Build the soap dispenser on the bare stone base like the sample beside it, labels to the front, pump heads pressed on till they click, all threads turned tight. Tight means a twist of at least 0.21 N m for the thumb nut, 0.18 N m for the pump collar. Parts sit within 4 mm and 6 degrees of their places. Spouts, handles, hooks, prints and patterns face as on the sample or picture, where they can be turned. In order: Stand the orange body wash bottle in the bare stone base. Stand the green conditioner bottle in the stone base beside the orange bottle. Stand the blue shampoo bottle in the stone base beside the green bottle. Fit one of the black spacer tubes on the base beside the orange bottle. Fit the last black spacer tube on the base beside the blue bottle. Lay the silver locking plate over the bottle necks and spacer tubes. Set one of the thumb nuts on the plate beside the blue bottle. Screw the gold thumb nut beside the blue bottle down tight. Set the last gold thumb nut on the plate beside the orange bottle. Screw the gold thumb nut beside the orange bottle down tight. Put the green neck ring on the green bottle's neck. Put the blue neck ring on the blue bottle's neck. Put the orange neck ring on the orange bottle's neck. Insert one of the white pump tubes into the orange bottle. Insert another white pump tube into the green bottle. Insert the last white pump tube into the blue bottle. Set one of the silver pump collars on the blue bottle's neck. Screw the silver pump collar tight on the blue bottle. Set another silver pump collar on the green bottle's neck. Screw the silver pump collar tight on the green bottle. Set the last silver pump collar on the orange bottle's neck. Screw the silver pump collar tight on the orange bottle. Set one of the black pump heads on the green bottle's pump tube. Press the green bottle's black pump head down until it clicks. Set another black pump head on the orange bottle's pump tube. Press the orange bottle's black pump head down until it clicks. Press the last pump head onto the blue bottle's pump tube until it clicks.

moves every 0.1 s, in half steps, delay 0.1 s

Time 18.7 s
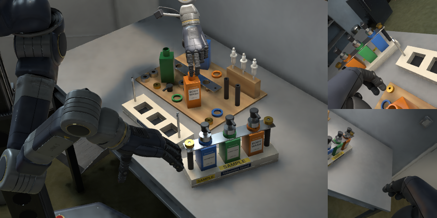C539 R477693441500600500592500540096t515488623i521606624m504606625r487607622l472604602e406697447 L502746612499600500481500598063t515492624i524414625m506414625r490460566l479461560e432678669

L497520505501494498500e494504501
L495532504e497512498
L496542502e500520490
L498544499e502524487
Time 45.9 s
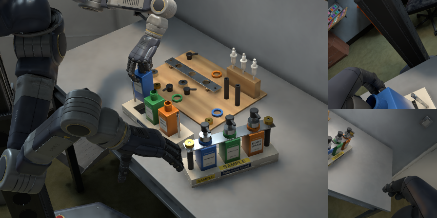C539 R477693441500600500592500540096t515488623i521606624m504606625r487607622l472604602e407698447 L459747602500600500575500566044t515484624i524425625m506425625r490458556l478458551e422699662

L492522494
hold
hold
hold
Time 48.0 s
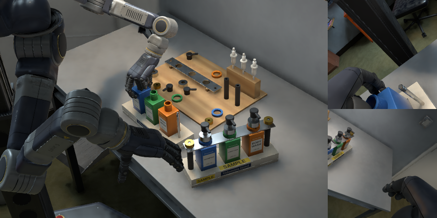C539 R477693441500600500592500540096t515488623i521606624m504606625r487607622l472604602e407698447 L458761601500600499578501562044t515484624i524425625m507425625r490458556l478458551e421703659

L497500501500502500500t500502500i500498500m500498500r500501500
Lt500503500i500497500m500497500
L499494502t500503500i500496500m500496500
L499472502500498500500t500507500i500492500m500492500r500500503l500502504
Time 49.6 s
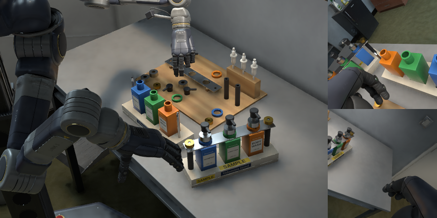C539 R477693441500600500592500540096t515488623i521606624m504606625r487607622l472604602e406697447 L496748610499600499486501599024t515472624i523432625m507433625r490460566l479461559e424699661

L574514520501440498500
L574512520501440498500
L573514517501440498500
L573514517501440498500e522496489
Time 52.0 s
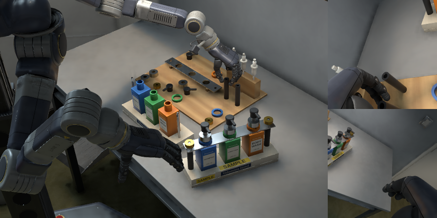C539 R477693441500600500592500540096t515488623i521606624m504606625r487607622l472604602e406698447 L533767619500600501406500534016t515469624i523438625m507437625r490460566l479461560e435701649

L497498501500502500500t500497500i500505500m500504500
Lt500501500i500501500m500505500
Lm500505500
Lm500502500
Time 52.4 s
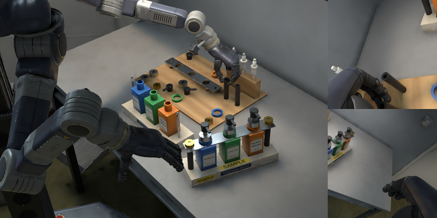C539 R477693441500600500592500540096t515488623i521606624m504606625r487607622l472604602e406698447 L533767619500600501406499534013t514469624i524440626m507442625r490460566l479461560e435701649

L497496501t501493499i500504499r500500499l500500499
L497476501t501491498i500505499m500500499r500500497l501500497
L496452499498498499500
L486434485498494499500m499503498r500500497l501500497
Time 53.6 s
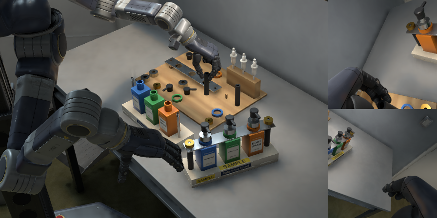C539 R477693441500600500592500540096t515488623i521606624m504606625r487607622l472604602e406698447 L513742592500600501401500511008t515466624i524442626m506442625r491459558l479460552e430705650

L440462425500480500500
L442462426499480502500e538496456
L443462424501480503500r500498499l500499499
L442462426502480501500
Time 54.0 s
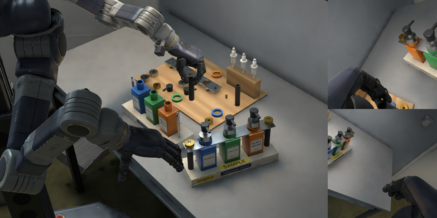C539 R477693441500600500592500540096t515488623i521606624m504606625r487607622l472604602e407697447 L500734575500600500400500495009t515466624i524442626m506442625r490459557l478459552e436706641

L446470431500480500500
L460496453500486500500
L479518478
L490518493
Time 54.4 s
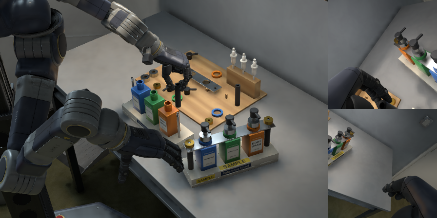C539 R477694441500600500592500540096t515488623i521606624m504606625r487607622l472604602e407697447 L491730562500600501401500483009t515466624i524442626m506442625r490457556l478458551e443706628

L497506501
hold
hold
L494502501494500498500
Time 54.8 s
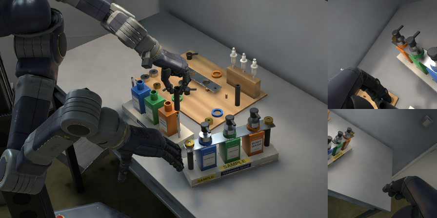C539 R477693441500600500592500540096t515488623i521606624m504606625r487607622l472604602e407697447 L490732561499600501401499483009t515466624i524442626m506442625r490457556l478458551e442707627

L494504501489498495500
L494504501492500494500
hold
hold
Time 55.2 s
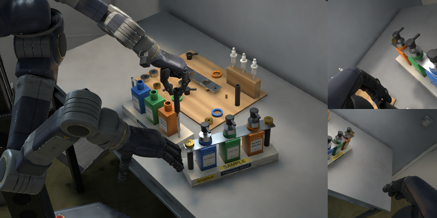C539 R477693441500600500592500540096t515488623i521606624m504606625r487607622l472604602e407697447 L490733561502600496401501483009t515466624i524442626m506442625r490457556l478458551e439709629

hold
L499504502e502496504
L497512501
L496516502
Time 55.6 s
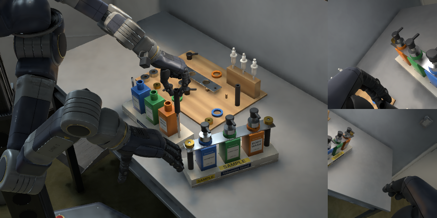C539 R478693441500600500592500540096t515488623i521606624m504606625r487607622l472604602e407697447 L490734561502600496401501483009t515466624i524442626m506442625r490457556l478458551e439709629

L496514502
L499508502
hold
hold
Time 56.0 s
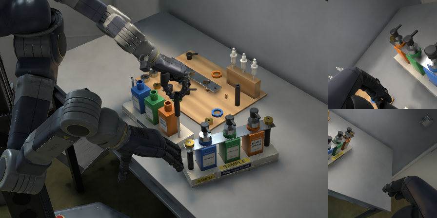C539 R477693441500600500592500540096t515488623i521606624m504606625r487607622l472604602e406697447 L490736561502600496401501483009t515466624i524442626m506442625r490457556l478458551e438710630

hold
L498518503
L498538503498500499500
L497548501t500489497i498507497
L497552501e482512505
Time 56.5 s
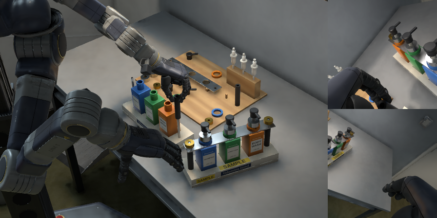C539 R477693441500600500592500540096t515488623i521606624m504606625r487607622l472604602e406697447 L490741561502600495401501483009t515466624i524442626m506442625r490457556l478458551e436711630

L497554501
L498552503
L496550502
L497544501
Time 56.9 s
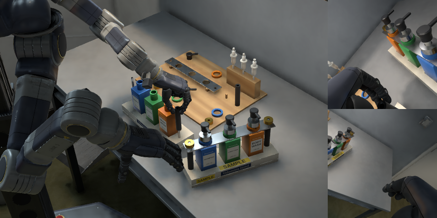C539 R477693441500600500592500540096t515488623i521606624m504606625r487607622l472604602e407697447 L490753561502600495401501483009t514466624i524443625m506442625r490457556l478458551e431714631

L499532502
L496520502
L496510502
L499502502e506496502
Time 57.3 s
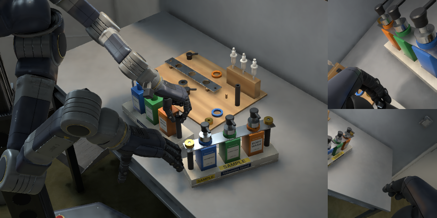C539 R477693441500600500592500540096t515488623i521606624m504606625r487607622l472604602e407697447 L490760561502600495401501483009t514466624i524443625m506442625r490457556l478458551e428716630

hold
hold
L499500502500498500500t501491497i499505498m500504498
Lt500497499i500502499m500501499
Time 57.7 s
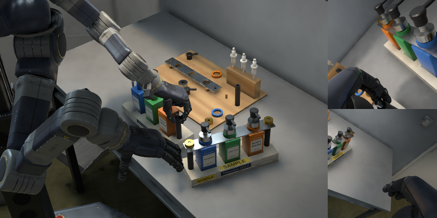C539 R477693441500600500592500540096t515488623i521606624m504606625r487607622l472604602e407697447 L490761561502600495401502483009t514466624i524443625m506442625r490457556l478458551e429716631

Lt500501500i500499500m500499500
Lt500502500i500498500m500498500
Lt500503500i500497500m500497500
L497496501t500504500i500496500m500496500
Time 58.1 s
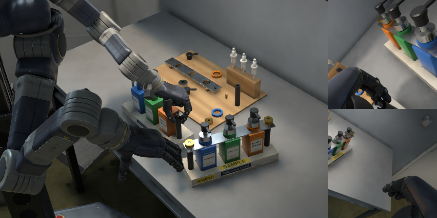C539 R477693441500600500592500540096t515488623i521606624m504606625r487607622l472604602e407697447 L490761561502600495402502482012t514468624i524441625m506441625r490457556l478458551e429716630

L496476502t501506500i500493500m500493500r500500503l500502504
L499452504498502499500t501503500i500495500m500495500r500501504l500501503
L511432515500504500500t501502500i500495500m500496500r500502507l501502506
L527426528l501500503e532472517
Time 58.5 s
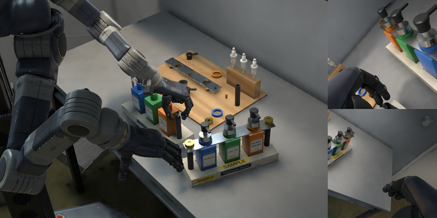C539 R477693441500600500592500540096t515488623i521606624m504606625r487607622l472604602e407697447 L490756561503600495402502483024t514473624i524435625m506434625r490458559l478460553e430715631

L547446545503506499500r500500503l500500503e527470528
L564472559503510499500r500500502l500500502e514474536
L568496567502510501500r500500502e505478538
L570512568502510501500e503482534
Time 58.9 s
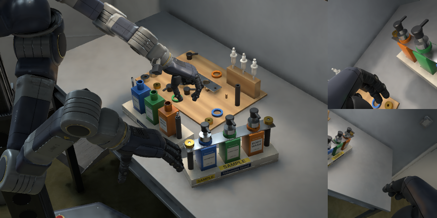C539 R478693441500600500592500540096t515488623i521606624m504606625r487607622l472604602e407697447 L502744572502600497401502489026t515474624i524432625m506432625r490459564l478460558e435708639

L570518568502512501500r500501501l500500501e504482529
L568516567503510499500r500501501e507478525
L569516565501510498500e511476520
L569518565500510500500e516476516
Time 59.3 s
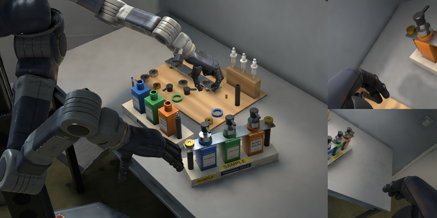C539 R477693441500600500592500540096t515488623i521606624m504606625r487607622l472604602e407697447 L516748585501600498400501496026t515474624i524432625m506432625r490460566l478460559e436705643

L570518568502510501500
L570518568503510499500
L566520563503510499500
L558522557501510498500
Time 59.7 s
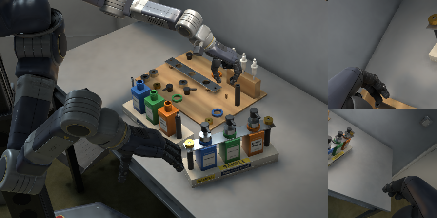C539 R477693441500600500592500540096t515488623i521606624m504606625r487607622l472604602e407698447 L532752599500600500400500504026t515474624i524432625m506432625r490460566l478460559e440699646

L537528538501506498500
L515532517
L502522504
hold
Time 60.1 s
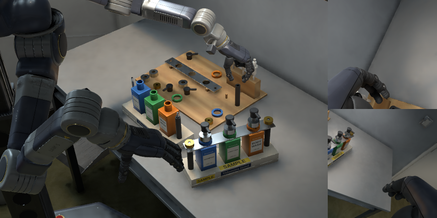C539 R478693441500600500592500540096t515488623i521606624m504606625r487607622l472604602e406698447 L542759608500600500400500508026t515474624i524432625m506432625r490460566l478460559e444697643

hold
hold
L496520502e502500497
L494538501e501504491
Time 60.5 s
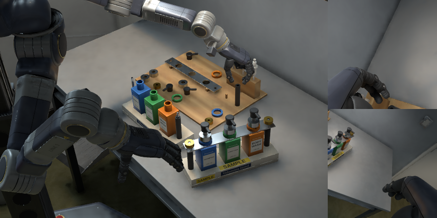C539 R477693441500600500592500540096t515488623i521606624m504606625r487607622l472604602e406698447 L542759608500600501400500508026t515474624i524432625m506432625r490460566l478460559e444697643

L494536501497502501500
L497526501t500496500i500503500m500503500
L499514502500498500500t500495500i500504500m500504500
Li500504500m500504500
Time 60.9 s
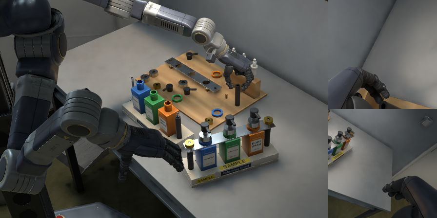C539 R477693441500600500592500540096t515488623i521606624m504606625r487607622l472604602e406698447 L541767608499600499400500509023t515472624i524433625m506434625r490460566l478460559e444698640

Lt500496500i500504500m500504500
Lt500496500i500504500m500504500
L496498502500502500500t500496500i500504500m500504500
Lt500496500i500505500m500504500
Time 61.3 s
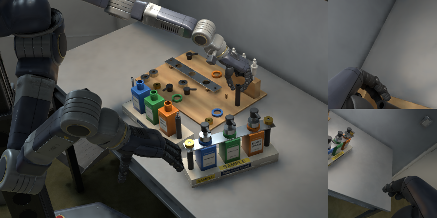C539 R477693441500600500592500540096t515488623i521606624m504606625r487607622l472604602e406698447 L541767608500600500400500508014t515467624i524438625m506438625r490460566l478460559e444699640

Lt500501500i499505500m500499500
Lt500495498i499501499m500501499
L497496501t501489496i499502498m500504498r500500498l501500498
L497474501r500500497
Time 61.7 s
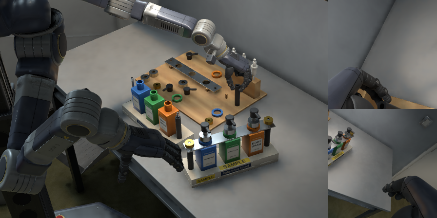C539 R477693441500600500592500540096t515488623i521606624m504606625r487607622l472604602e406698447 L541767608499600500400499509012t515468625i524441626m507439625r490460566l478460559e444698641

L494448501498502499500t501491498i499504499r500500497l501499497
L473436503498518499500t501492498r500500497
L449436503500536500500i499505499r500500497l500500498
L429452504500550500500t501491497m499505498r500500497l500500498e456496557
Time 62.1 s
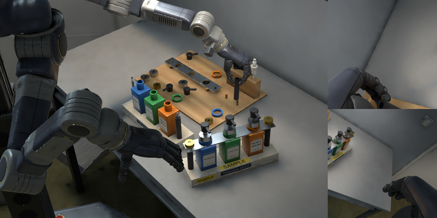C539 R478694441500600500592500540096t515488623i521606624m504606625r487607622l472604602e406698447 L538756608500600500402500518011t515465624i524439625m507440625r490460562l479460556e440698648

L419466505500560500500t501490497i499506498r500500497l500500498
L413472506500562500500t501489497m499506498r500499497l500499498
L413474503500564500500l500499498
L414476501499564502500i499506498r500499498l500499498
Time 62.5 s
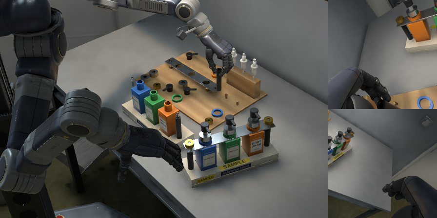C539 R477693441500600500592500540096t515488623i521606624m504606625r487607622l472604602e406697447 L523749609501600500415501553010t515465624i524440625m506440625r490460559l479459553e431698657

L414476504501564503500t500489496l500499498
L414474504501564503500e475488526
L414472504499564502500r499499499e478486524
L414474504499564502500e481488521
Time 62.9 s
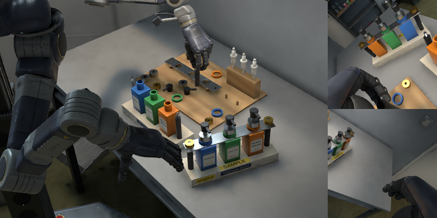C539 R477693441500600500592500540096t515488623i521606624m504606625r487607622l472604602e406697447 L504744609500600501449500586009t516464624i524440625m506441625r490459557l478458551e423697663

L414474504499562502500e486488517
L414474504499562502500t499490497r500498499e489486516
L414474504502564501500e491484516
L414474504502564501500e495482514
